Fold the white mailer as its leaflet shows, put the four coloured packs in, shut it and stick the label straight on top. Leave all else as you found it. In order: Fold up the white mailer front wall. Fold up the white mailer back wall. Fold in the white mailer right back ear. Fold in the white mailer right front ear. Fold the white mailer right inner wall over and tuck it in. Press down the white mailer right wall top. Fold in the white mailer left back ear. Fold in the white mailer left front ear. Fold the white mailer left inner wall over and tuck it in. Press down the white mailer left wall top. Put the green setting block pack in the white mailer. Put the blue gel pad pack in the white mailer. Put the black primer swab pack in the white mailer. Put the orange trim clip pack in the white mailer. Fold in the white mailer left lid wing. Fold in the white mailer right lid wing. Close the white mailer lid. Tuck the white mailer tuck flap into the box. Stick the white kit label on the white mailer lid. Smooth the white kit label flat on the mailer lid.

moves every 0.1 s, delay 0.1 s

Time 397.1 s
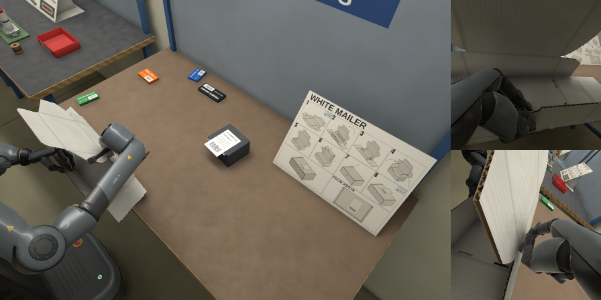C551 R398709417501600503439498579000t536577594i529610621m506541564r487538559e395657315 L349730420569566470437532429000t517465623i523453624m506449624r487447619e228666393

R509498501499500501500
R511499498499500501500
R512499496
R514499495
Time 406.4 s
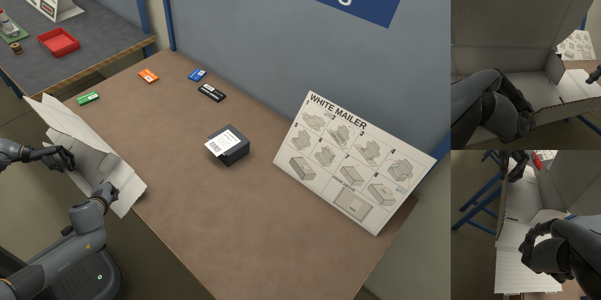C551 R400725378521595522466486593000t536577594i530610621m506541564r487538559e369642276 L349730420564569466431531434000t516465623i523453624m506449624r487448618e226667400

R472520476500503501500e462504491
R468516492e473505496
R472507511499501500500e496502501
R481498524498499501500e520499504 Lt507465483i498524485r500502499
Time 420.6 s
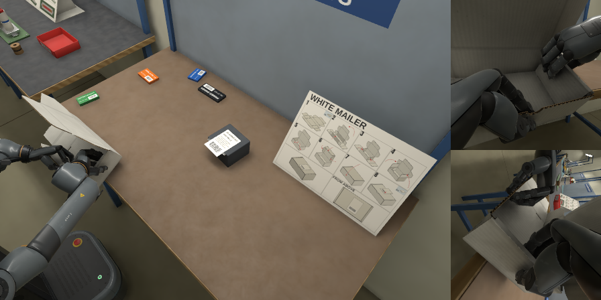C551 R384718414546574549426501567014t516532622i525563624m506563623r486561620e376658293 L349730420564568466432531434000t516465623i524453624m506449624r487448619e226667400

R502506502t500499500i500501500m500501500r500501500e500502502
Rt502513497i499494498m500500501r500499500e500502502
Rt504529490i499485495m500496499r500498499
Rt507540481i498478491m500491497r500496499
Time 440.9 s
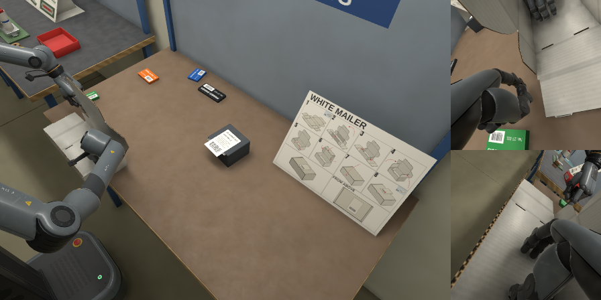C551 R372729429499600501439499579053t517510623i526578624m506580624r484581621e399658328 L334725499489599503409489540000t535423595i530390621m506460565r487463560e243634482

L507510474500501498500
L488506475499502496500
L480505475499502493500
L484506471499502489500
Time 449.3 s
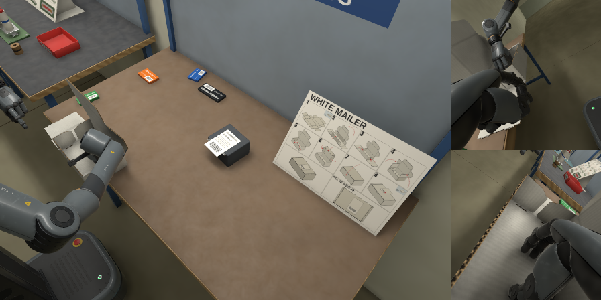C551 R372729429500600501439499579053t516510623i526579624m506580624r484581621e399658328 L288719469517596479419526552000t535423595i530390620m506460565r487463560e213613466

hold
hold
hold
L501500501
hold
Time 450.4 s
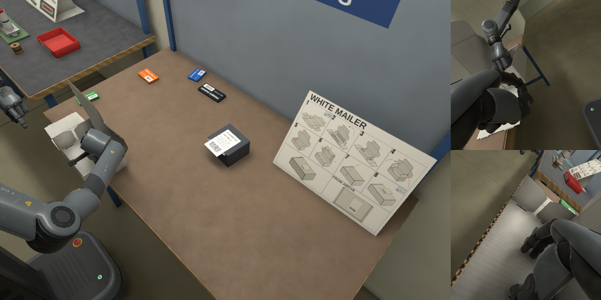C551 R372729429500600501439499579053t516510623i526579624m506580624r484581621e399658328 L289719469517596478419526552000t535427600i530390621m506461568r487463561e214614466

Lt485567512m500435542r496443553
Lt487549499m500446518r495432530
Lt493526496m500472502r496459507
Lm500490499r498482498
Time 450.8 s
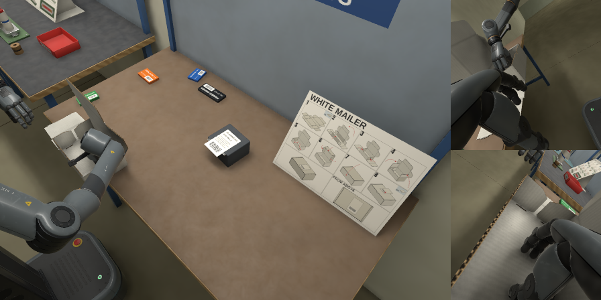C551 R372729429500600501439499579053t516510623i526579624m506580624r484581621e399658328 L289719469517596478419526552087t520502625i529393623m506403625r484414623e214614466

Lr499492498
hold
hold
hold
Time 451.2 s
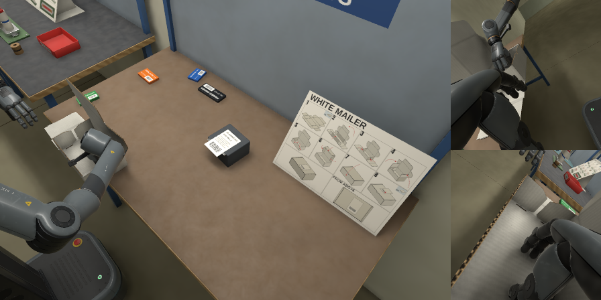C551 R372729429500600501439499579053t516510623i526579624m506580624r484581621e399658328 L289719469517596478419526552096t517513622i529394623m506393624r482394621e214614466

hold
hold
hold
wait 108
L500503503499500499500
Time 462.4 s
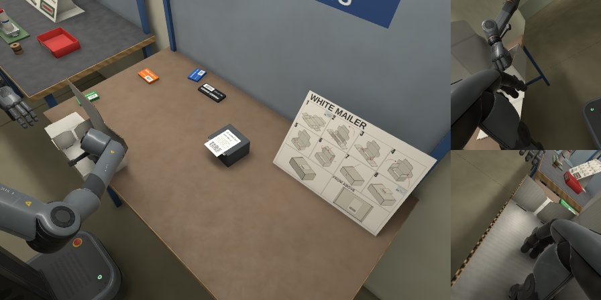C551 R372729429500600501439499579053t516510623i526579624m506580624r484581621e399658328 L289719469517596478419526552096t517513622i529394623m506393624r482393621e214614466

L495515512497499495500
L489528522495499490500
L487534525494500488500
L489534522494500488500
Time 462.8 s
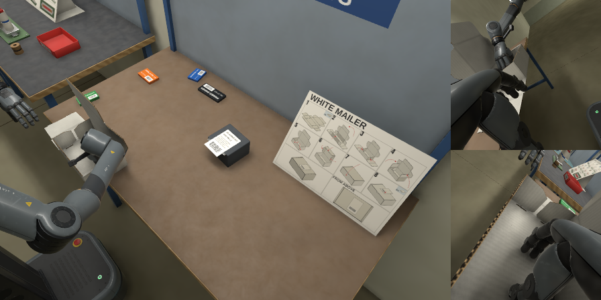C551 R372729429500600501439499579053t516511623i526579624m506581624r484581621e399658328 L286724473525594475421534550096t517513622i529394623m506393624r482393621e213624463

L499533512494500490500
L508531502495500493500
L513528497496500495500
L514526495496499495500
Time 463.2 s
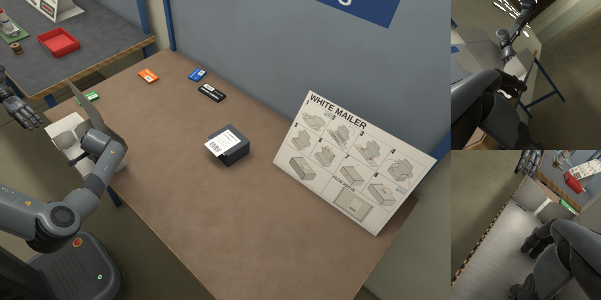C551 R372729429500600501439499579053t516510623i526579624m506580624r484581621e399658328 L285738479539586467428551547096t517513622i529394623m506393624r482393621e220646459

L516521493497499496500e518520499
L517515491t500498501i500502501m500502500r500502500
L517510491500500499500t499500500i500501500m500501500r500500501
L516504491500501499500t500498501i500502501m500502500r500502500
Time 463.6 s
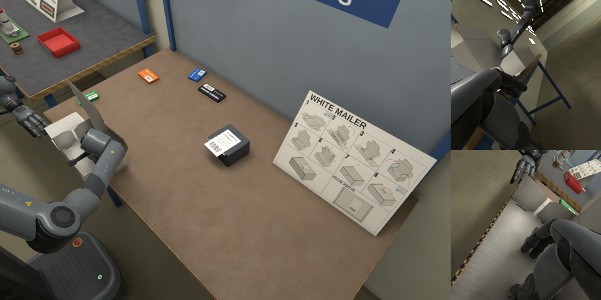C551 R372729429500600501439499579053t516510623i526579624m506580624r484581621e399658328 L290746476545582464431557544096t517513622i529394623m506393624r482393621e228655458

L512492495501502497500m500502500
L510479499502503495500t500498501i500504501m500503500
L510472502502505494500t500495501i499506501m500504500r500502500
L512470502503506494500t500488503i499510502m500506501r500505500e492486506
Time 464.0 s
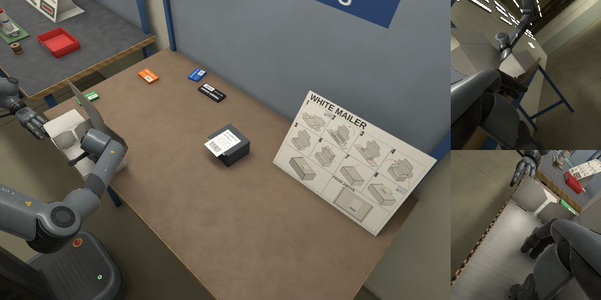C551 R372729429500600501439499579053t516510623i526579624m506580624r484581621e399658328 L296743473548580464435560546096t517511623i529397624m506396624r482397621e227655457

L517470502505507493500t500476504i499515502m500508501e493486507
L522470502507508491500t500475503i499515501m500508500r500506500e496489506
L525470502508508491500t501469500i499518500m500510500e499492506
L527472502507507491500t501475497i499514498m500509499r500504500e501494506
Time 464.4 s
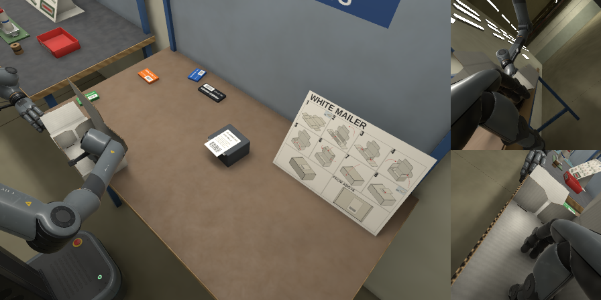C551 R372729429500600501439499579053t516510623i527579624m506580624r484581621e399658328 L302730473553577465447562558063t517489627i527413627m506405625r483403621e224649460

L530475502504505493500t501482495i499511498m500508499
L532479501500503495500t499506498m500516500r502524499
L532482501498502497500t499517500i500497500m500515500r502518500
L532483500498501497500t499514500i500498500m500514499r501513499
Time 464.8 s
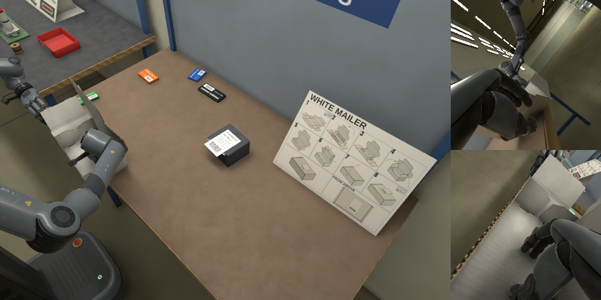C551 R372729429500600501439499579053t516510623i527580624m506580624r484581621e399658328 L314719473558574466459563566026t518466623i526429625m506419624r484413622e225648462

L532482500498501497500t500512500i501493500m500502500r500497500
Rt501504501 L530484501497500497500t500513500i501489500m500491501r499490500
L520490501t500513500i501488500m500488501r499488500
Lm500486500r499490500
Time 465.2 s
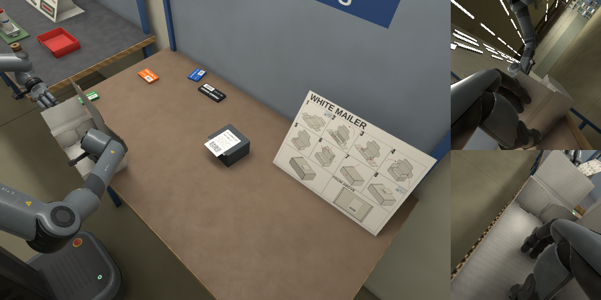C551 R372729429500600501439499579053t516510623i527580624m506580624r484581621e399658328 L327711473561570463463567564045t517485624i526421625m506427625r485421621e231651465

Rt501504500 Lm500488500r500496500
Rt501505500i500499500 Lm500490499
Rt501506500 Lm500493499
hold
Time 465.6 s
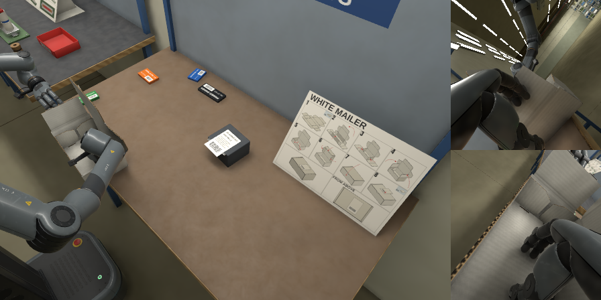C551 R372729429500600501439499579053t516510623i527580624m506580624r484581621e399658328 L328710473562569462463567564064t517494624i527413625m506412625r484412621e231651465

Rt501505501i500500501
L504500500500501500500m500499500
Rt501504500 L518494496498503498500e511503506
Rt501504500 L533489492496504497500m500501501e521508508
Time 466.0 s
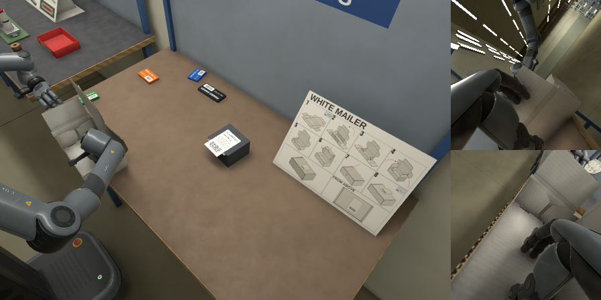C551 R372729429500600501439499579053t516510623i526579625m506581624r484581621e399658328 L329710473562569462463567564066t517494624i527413625m506409624r484412621e232651465

L540488489496504497500e524510507
L538491486497504498500m500502501
L531498483m500501500
Ri500501500 L524505481502500501500m500501500
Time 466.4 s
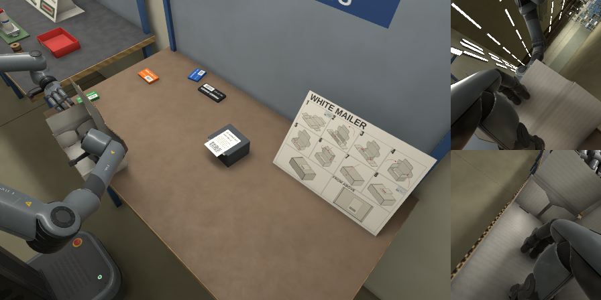C551 R372729429499600502439498579053t516510623i526579625m506581624r484581621e399658328 L343705468562564455470572563065t517494624i527414625m506411625r484412621e241655468

Rt501503500 L518510482506498505500i500499500m500501500
L515511486510496508500
L512512489512495510500i500498500e495488509
L510513490513495511500t500498500i500501500m500502500r500502500
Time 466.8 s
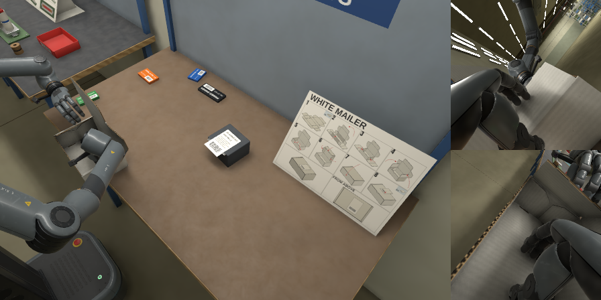C551 R372729429499600502439498579054t516510623i526579624m506581624r484581621e399658328 L351709460558571461465565567065t517494624i527414625m506412625r484412621e243656468

L507512493514495512500t500495500i500503500
L505510496514495512500t500488500i499508500m500503499r500504500
L503509499513495511500t501477497i499515499m500507499
Rt501503501 L502509500513495510500t502475496i499517499m500509499r500505500
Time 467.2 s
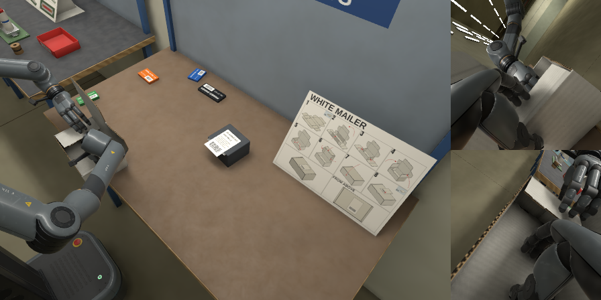C551 R372729429499600502439498579053t516510623i527579624m506581624r484581621e399658328 L353714457546586480450544575057t517488624i527415625m506414625r484414621e242649473

L501508500511496509500t501486498i499511499m500506500r501507500
L501507498509497508500t501493499m500506500r501507500
Rt501504500 L501508498508498507500t501500500i500503500m500502500r501509500
Rt501505500i500501500 L501509498507498506500e505498503
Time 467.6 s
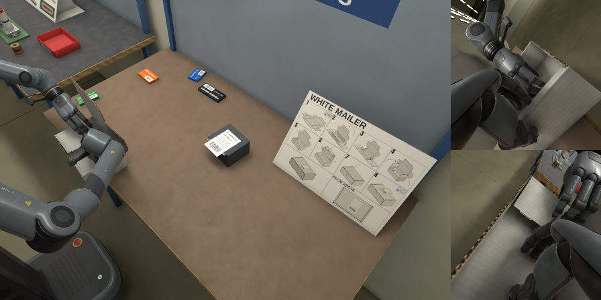C551 R372729429499600501439499579054t516510623i526579624m506581624r484581621e399658328 L353717458535594498441523577035t516476622i526426624m506423624r485422621e243643478

L500510499506498505500t502501500i500501500e504500502
L499509501505498505500t501497500i500502500m500502500r500503500
L499509502504499505500t501496500r500503500
L499508502504499504500i500502500
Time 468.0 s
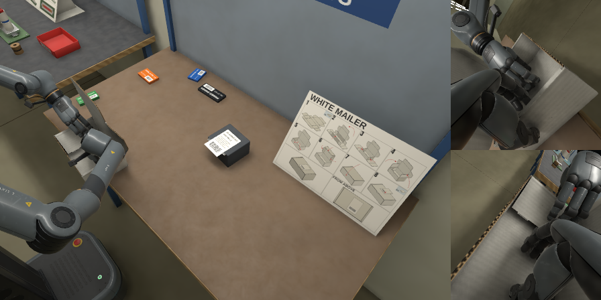C551 R372729429499600501439499579053t516511623i527580624m506581624r484581621e399658328 L353720457527596508437512577036t517478623i526427624m506425624r485429621e245643479

Rt501503501 L499507503504499504500t500497500i500503500m500502500r500502500
L499507503504499504500r500502500
L498507503504499504500t500497500i500504500m500502500
L498507503503499503500i500504500m500502500r500502500
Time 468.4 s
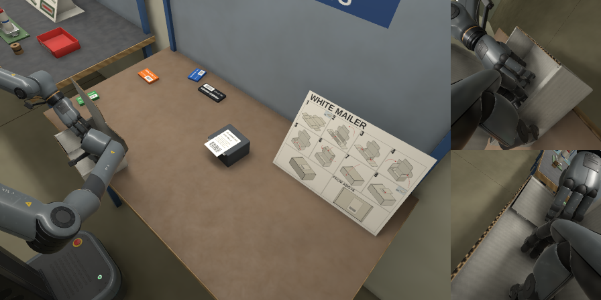C551 R372729429500600501439499579053t516511623i527580624m506581624r484581621e399658328 L352721458523596514435504576030t517475623i526429624m506427624r486432621e245645478

Rt501504500 Lt500498500m500502500r500502500
Rt501505500 Lt500498499i500504499m500502500r500502500
Lt500496499i500504499m500502500r500502500
Lt500495499i500505499m500502500
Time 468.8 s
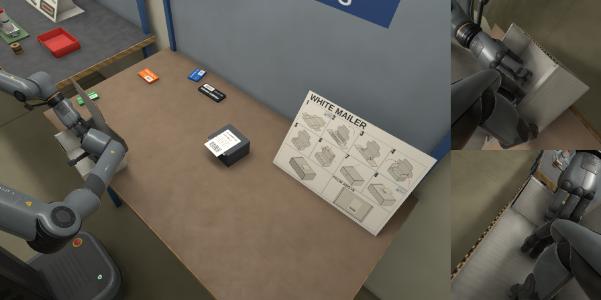C551 R372729429500600501439499579053t516511623i527580624m506581624r484581621e399658328 L351722458521596516435501576026t517472623i526431624m506430624r486434621e245645478

Rt501504500 L500502502500500501500m500502500
L500502502t501495499i500505499m500502500r500501500
Rt501503501 Lt501494499i500506499m500502500
Lt501493499i499507499m500502500r500502500
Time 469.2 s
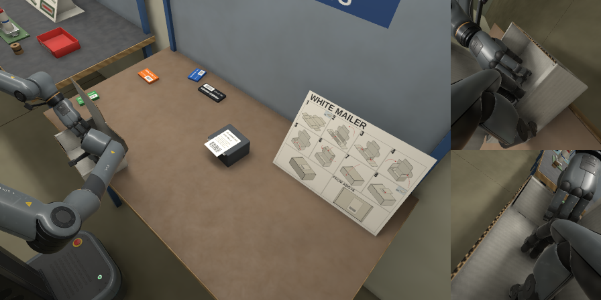C551 R372729429499600501439498579053t516511623i527580624m506581624r484581621e399658328 L351723459520597516435501576021t517470622i525433624m506433624r486436621e245645478

L500501502t501492498i499508498m500503499
L499501503t501490497i499509498m500503499r500502500
Rt501504500 L499501504t501489497i499510498m500504499r500503499
Rt501505500 Li499511498r500504499
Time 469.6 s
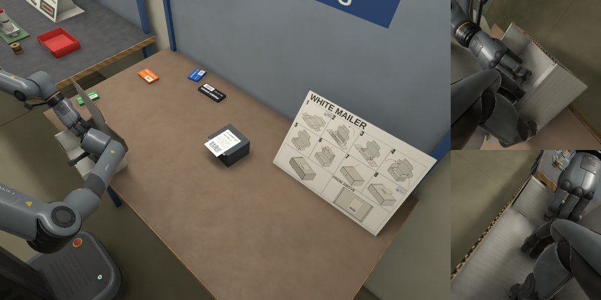C551 R372729429500600501439499579053t516511623i527580624m506581624r484581621e399658328 L351722459520597516435501576018t517468622i525433624m506434624r486436622e245645478

Ri500499500 L500500503t502488497i499512497m500504499
L500499503t502486496i499513497m500505499
Rt501504500i500499500 L500498503t502485495i499513496r500504499
L500497503t502484495i499515496m500506498
Rt501503500 L500497503t502483494
Rt501503501i500500501 L501496503t502482494i499516495m500507498r500505498
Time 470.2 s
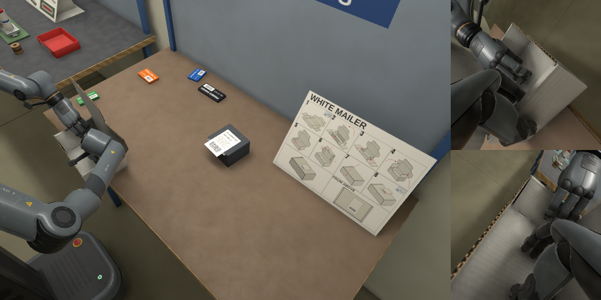C551 R372729429499600501439499579053t516511623i527580624m506580624r484581621e399658328 L351722459520597516435501576017t517468622i525434625m506435624r486437621e245645478

L501496503t502480493i499517495
hold
Lt502478492i498519494m500508497
Ri500501500 Lt503477491m500509497
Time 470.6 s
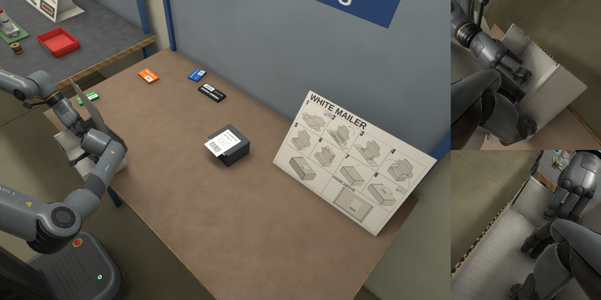C551 R372729429499600502439498579053t516511623i527580625m506581624r484581621e399658328 L350722459520597516435501576016t517467623i525434625m506435625r486438621e245644478

Lt503476491i498520493
Lt503475490
Lt503474489i498521492m500509496
hold
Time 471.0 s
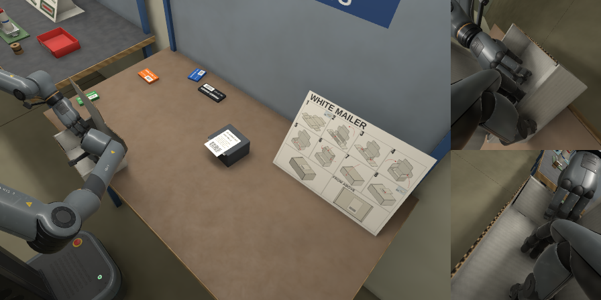C551 R372729429499600501439499579053t516511623i527580625m506581624r484581621e399658328 L350722459520597516435501576015t517467623i525435625m506436625r486438621e245644478

Lt503472488i498521492m500510496
Rt501504500
Lt504473488i499518493r500503499
Rt501505500i500501500 Lt504473487i499516493m500507498
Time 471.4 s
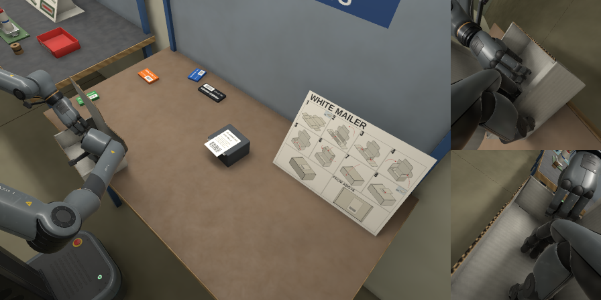C551 R372729429499600501439498579053t516510623i526579625m506580624r484581621e399658328 L350722460520597516435500576004t517462622i525442623m506441623r486441620e245644478

Lt504472486i499517493r500503499
R501514496 L502499500m500508497
Rt501504500 L502500500t502482493i499511496m500505498r500502500
L502501499t501496499i500502499m500501500r500501500
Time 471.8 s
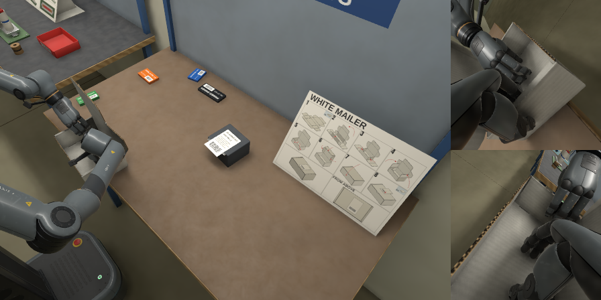C551 R372729429499600501439498579053t516510623i527579624m506580624r484581621e399658328 L350722460520597516435501576004t517462622i524442624m506442623r486441620e245644478

L502501499t500500499i500499500m500499500r500499500
L501502500t500500499r500498500
L501503500t500501501i500497501m500498501r500500501
Lt500496500i500500501m500500501r500504501
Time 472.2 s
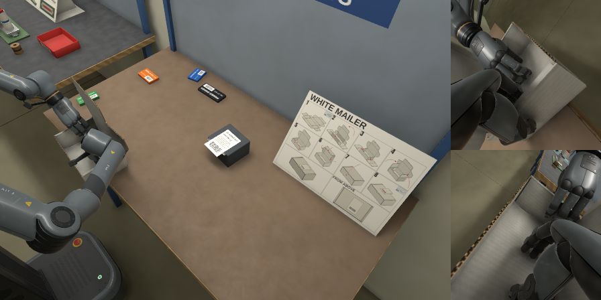C551 R372729429499600501439498579053t516510623i527580624m506580624r484581621e399658328 L351722459520597517435501576009t517466622i525441624m506441623r486440620e245645478

Rt501503501 Lt501491498i500503499m500501500
Lt501486496i500506498m500503499
L501502501t502486496i500505498r500503499
L501501501t503478491i499509496m500505498r500505498
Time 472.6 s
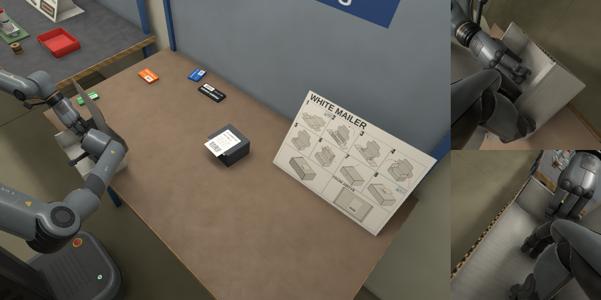C551 R372729429500600501439499579053t516510623i527580624m506580624r484581621e399658328 L350722459520597517435501576006t516464623i524442624m506442624r487442622e245645478

Rt501505500 L501500500t505467484i499516493m500508496r501507497
L502498500t506464481i499518492m500509496r501508497
L502496500i498519492m500510496
L502494500
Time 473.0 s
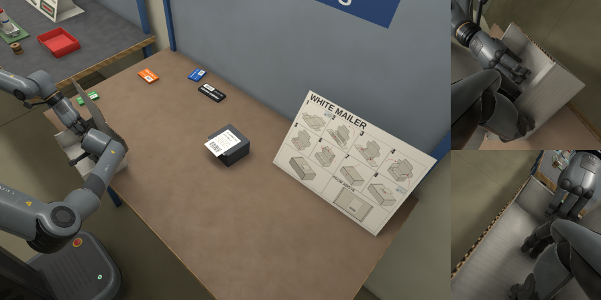C551 R372729429499600501439499579053t516511623i527580624m506581624r484581621e399658328 L350722459520597516435500576004t516463623i524443623m506442624r487443622e245645478

Rt501504500 L502493500
Rt501504501 Lm500509495
hold
Rt501504501
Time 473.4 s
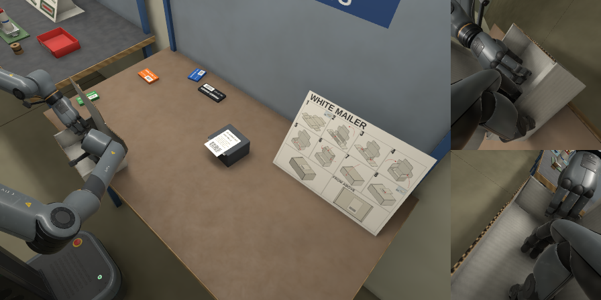C551 R372729429499600502439497579053t516510623i527579624m506580624r484581621e399658328 L350721459520597516435500576003t516463623i524443624m506443624r487443622e245644478

hold
Rt501506500i500500501
Rm500500501
L502497501
R500515496
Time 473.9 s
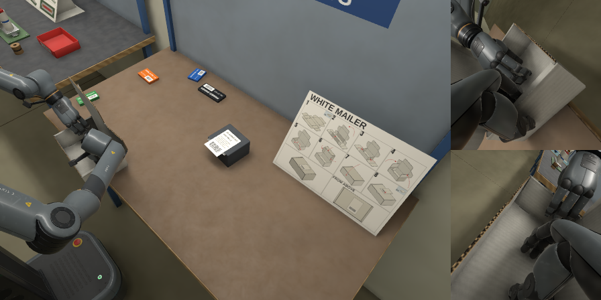C551 R372729429499600502439497579053t516510623i526579625m506580624r484581621e399658328 L350721459520597516435500576003t516463623i524443624m506443624r487443622e245644478

Rt501505500
R501510496499501500500t501504500i500501500 L501498501
R502502496499503500500m500501500
R505496500499504500500 L503499503500499500500
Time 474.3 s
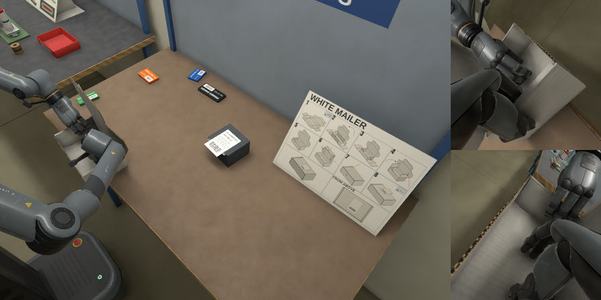C551 R373729429498600502440497580052t516511623i527580625m506581624r484581621e399658327 L351721459520597516435501576003t516463623i524443624m506443624r487443622e245644478

R509492506t501500500i500501500 L505500506500498501500
R514492513t500499500 L509502511500497501500
R518496519500499500500 L514502516500497500500t505468484i499517492m500508496
R521499523500497500500 L517501520500497500500t505472487i499514493m500507497
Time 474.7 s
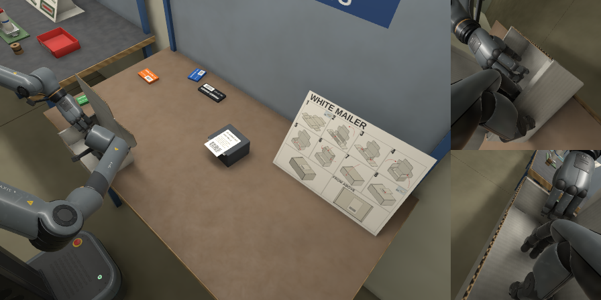C551 R376726431498600502442498582051t517513623i527581625m506581624r484581621e400657329 L353720462519597517433500575003t517462623i524443624m506443624r487444622e247644479

R523500523500497500500 L519500521500497500500t504474488i499514494m500506497r500506497
R523500522500497499500 L519501520500496500500t505470486i499516493m500507497r501507497
R522500521500497499500 L518500519t505469484i499518492m500508496
R516503517 L513499514501498500500t504471486i499517493r500506498
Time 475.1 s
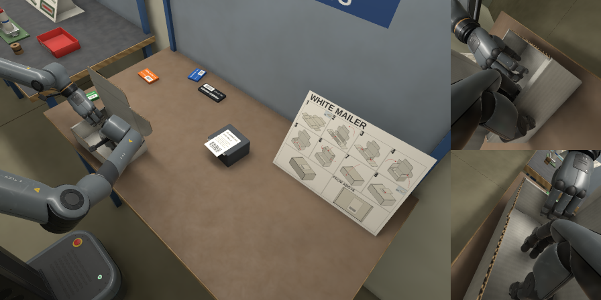C551 R387726442499600501438498579052t517513623i527581625m506581624r484581621e401658339 L362721472518597517429500571003t517462623i525442624m506443624r487444621e253646480

R508509509501499500500 L507500508t505467483i498519491m500509496
R503514503 L502501503t505466482i498520491r501507497
R501515500 L500500500500499499500t504469485i499518492m500508496
R500514498 Lt504471486i499517492r500506497
